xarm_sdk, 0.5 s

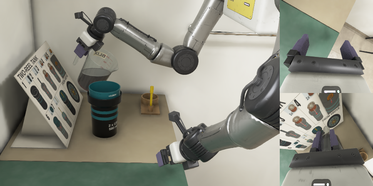R 586 -253 267, 52 -34 -78, -51 -86 3, 22. L 278 188 84, 20 -67 -71, -96 -28 0, 94. Base. Camera 475 973 637, -9 -91 -40, -100 8 4
right.set_servo_cartesian([585.5, -253.0, 267.1, 177.9, -38.5, -29.3])
right.set_gripper_position(198)
left.set_servo_cartesian([278.2, 187.8, 83.7, -179.9, -44.6, -73.6])
left.set_gripper_position(850)
base.move(0.0, 0.0, 0.0)

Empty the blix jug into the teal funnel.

right.set_servo_cartesian([596.6, -245.0, 280.7, 178.8, -46.5, -42.9])
right.set_gripper_position(1)
left.set_servo_cartesian([278.9, 187.5, 84.1, -179.9, -44.7, -73.7])
base.move(0.2, 0.0, 0.0)
